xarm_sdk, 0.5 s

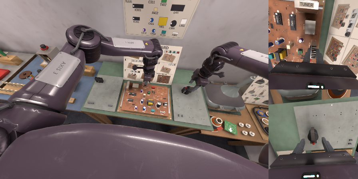R 543 -352 94, 0 0 -100, -100 -1 0, 60. L 531 -19 90, 0 0 -100, 100 0 0, 17. Base. Camera 125 8 636, 51 8 -86, 15 -99 0
right.set_servo_cartesian([542.5, -351.8, 93.6, 180.0, -0.1, -89.2])
right.set_gripper_position(463)
left.set_servo_cartesian([530.9, -19.3, 89.6, 179.8, 0.1, 90.0])
left.set_gripper_position(130)
base.move(0.0, 0.0, 0.0)

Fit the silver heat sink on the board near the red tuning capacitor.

right.set_servo_cartesian([543.7, -352.3, 83.9, 179.9, 0.0, -89.7])
left.set_servo_cartesian([531.4, -19.6, 83.1, 179.8, 0.1, 90.5])
left.set_gripper_position(62)
